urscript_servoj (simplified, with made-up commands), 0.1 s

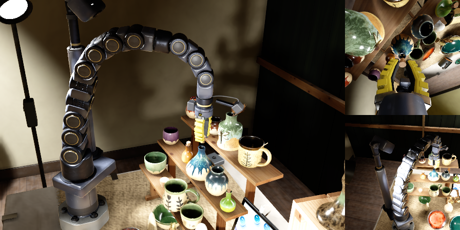R joints -26 6 4 20 -9 27 24, 361 134 354, 0 -1 -100, 0 -100 1, 14. Camera 703 -702 864, -42 79 -45, 89 47 0
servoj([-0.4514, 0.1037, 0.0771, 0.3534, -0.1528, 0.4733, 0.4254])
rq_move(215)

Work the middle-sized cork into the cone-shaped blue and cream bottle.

servoj([-0.4496, 0.1049, 0.0761, 0.3612, -0.1513, 0.4620, 0.4291])
rq_move(223)
